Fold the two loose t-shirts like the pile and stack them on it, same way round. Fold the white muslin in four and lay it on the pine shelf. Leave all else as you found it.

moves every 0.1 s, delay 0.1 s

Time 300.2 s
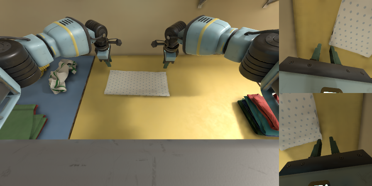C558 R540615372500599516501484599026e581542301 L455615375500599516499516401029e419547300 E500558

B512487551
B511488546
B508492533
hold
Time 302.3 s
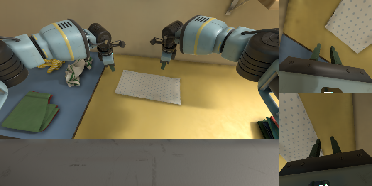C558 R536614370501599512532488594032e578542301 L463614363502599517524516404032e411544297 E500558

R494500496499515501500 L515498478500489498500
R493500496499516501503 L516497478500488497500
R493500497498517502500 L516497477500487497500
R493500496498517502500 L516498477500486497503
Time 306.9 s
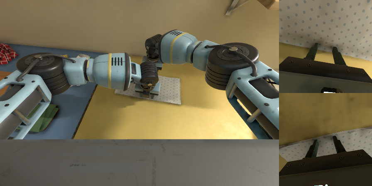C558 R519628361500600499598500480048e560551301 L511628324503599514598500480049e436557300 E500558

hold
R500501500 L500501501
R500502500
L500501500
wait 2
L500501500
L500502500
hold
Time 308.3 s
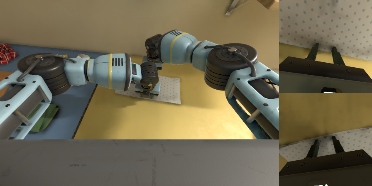C558 R519628362499600498598500480044e560551301 L511628324503599514598500480044e437557300 E500558

R500502500500500500495 L500502500499500500495
hold
hold
hold
R500502499500500500495 L500502500500500499495
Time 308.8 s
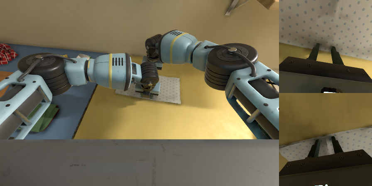C558 R519628362499600498598500480039e560551301 L511628324502599514598500480039e437557300 E500558

hold
hold
L501502500500500500500
R501502500500500499495 L501502500500500500495
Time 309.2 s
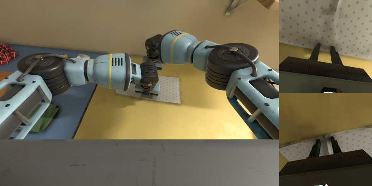C558 R519628361499600499598501480034e561551301 L511628324503599514598500480034e437557300 E500558

hold
hold
R500502500499500500500
hold
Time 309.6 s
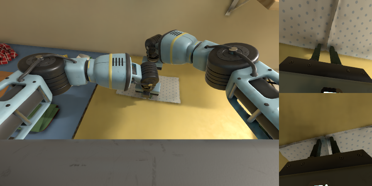C558 R519628362500600499598500480029e560551301 L511628324503599514598500480029e437557300 E500558

hold
R501502500500500500495 L500502500500500500495
hold
hold
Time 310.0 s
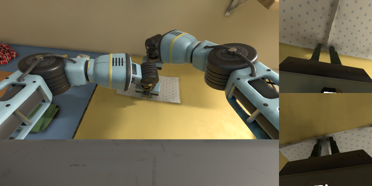C558 R519628362499600498598500480024e560551301 L511628324502599514598500480024e437557300 E500558

hold
R500502500500500500495 L500502500500500499494
hold
hold
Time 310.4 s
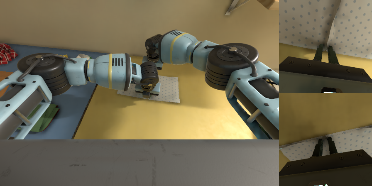C558 R519628362499600499598500480019e560551301 L511628324503599514598500480019e436557300 E500558

hold
R500502499500500500494 L500502500499500500495
hold
R501502500 L500501500500500500500
R501502500499500499500
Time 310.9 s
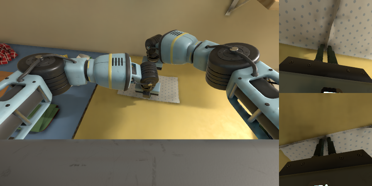C558 R518628361499600499598501480014e561551301 L511628324503599513598500480014e436557300 E500558

R501502500499500499497 L500501501500500500497
R501501500500500500497
hold
L500501500
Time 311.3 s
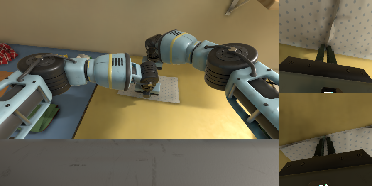C558 R519628361500600499598500480012e560551301 L511628324503599514598500480011e437557300 E500558

R500502500
R500502500499500500494 L500501500500500500495
R500502500499500500494 L500501500500500500495
hold
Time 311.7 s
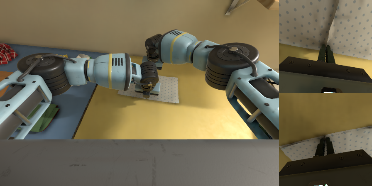C558 R519627362499600498598501480007e560551301 L511628324503599514598500480003e436557300 E500558

hold
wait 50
R501501499 L500498500
R501497499 L500494500
R500493500 L500490501
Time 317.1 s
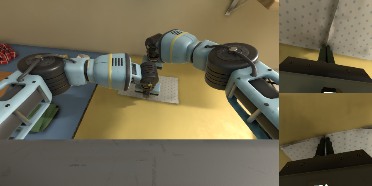C558 R519627361499600498598501480006e561550301 L511628323503599514598500480003e436556300 E500558

R500490500500500499490 L500488501
R501488500 L500486500
R501487500 L500486500
R500486500 L500486500
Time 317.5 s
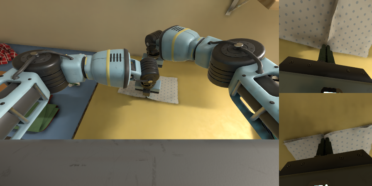C558 R519623361500600498598500480003e562548301 L511623324503599514598500480003e436554301 E500558

R500487500 L500487500
R500490500 L500490500
R500493500 L500493500
R500496500 L500496500
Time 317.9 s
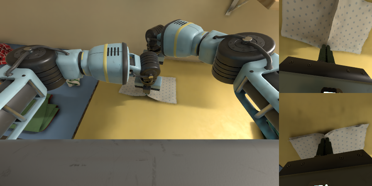C558 R519617361500600498598500480003e563544302 L511617324503599514598500480003e435551301 E500558

hold
hold
R499495500 L500494499
R499489499 L500489499
